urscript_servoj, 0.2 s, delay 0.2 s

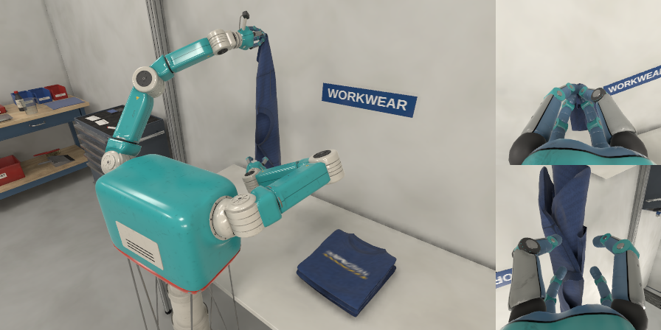R joints 93 45 -99 130 -2 -71 67, 484 -27 373, 86 47 -21, -20 69 70, 63, tips 0 -40 123, 37 0 123, 0 36 123, -37 0 123. L joints 145 34 -105 53 -97 38 -8, 615 20 885, 97 -25 1, -23 -88 42, 1, tips 0 5 124, 7 0 125, 0 -9 126, -7 0 126. Torso joints 559. Base. Camera -490 -671 1014, 71 51 -48, 56 -83 -4
servoj([1.6177, 0.7844, -1.7235, 2.2648, -0.0291, -1.2432, 1.1672]) # right
rq_move(127) # right
set_thumb([0.000, -0.040, 0.123]) # right
set_index([0.037, 0.000, 0.123]) # right
set_middle([0.000, 0.036, 0.123]) # right
set_ring([-0.037, 0.000, 0.123]) # right
servoj([2.5258, 0.5866, -1.8405, 0.9193, -1.6852, 0.6552, -0.1431]) # left
rq_move(253) # left
set_thumb([0.000, 0.005, 0.124]) # left
set_index([0.007, 0.000, 0.125]) # left
set_middle([0.000, -0.009, 0.126]) # left
set_ring([-0.007, 0.000, 0.126]) # left
set_torso([0.559])
set_base([0.000, 0.000, 0.0000])

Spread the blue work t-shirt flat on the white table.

servoj([1.6039, 0.6889, -1.7032, 2.1420, -0.0675, -1.2790, 1.1861]) # right
rq_move(149) # right
set_thumb([0.000, -0.035, 0.123]) # right
set_index([0.036, 0.000, 0.124]) # right
set_middle([0.000, 0.035, 0.123]) # right
set_ring([-0.036, 0.000, 0.123]) # right
servoj([2.5265, 0.5853, -1.8409, 0.9181, -1.6867, 0.6559, -0.1414]) # left
rq_move(255) # left
set_thumb([0.000, -0.021, 0.105]) # left
set_index([-0.028, 0.000, 0.094]) # left
set_middle([0.000, 0.030, 0.093]) # left
set_ring([0.031, 0.000, 0.094]) # left
